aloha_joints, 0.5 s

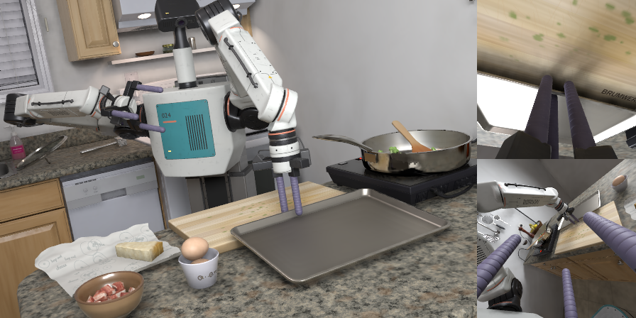R joints 123 64 78 144 75 11 32, 419 46 279, 29 94 -16, 95 -30 0, 116. L joints 145 -3 -31 101 40 -56 48, 580 455 41, 6 5 -100, -96 26 -4, 25. Torso joints 667. Camera 1677 731 424, -92 -33 -21, -31 94 -13
[2.524, -0.056, -0.548, 1.755, 0.702, -0.969, 0.842, 0.22, 2.139, 1.115, 1.363, 2.509, 1.309, 0.198, 0.561, 1.00, 0.667]

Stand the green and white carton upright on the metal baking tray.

[2.599, -0.122, -0.519, 1.875, 0.720, -0.964, 0.844, 0.22, 2.140, 1.116, 1.363, 2.510, 1.311, 0.199, 0.559, 1.00, 0.667]
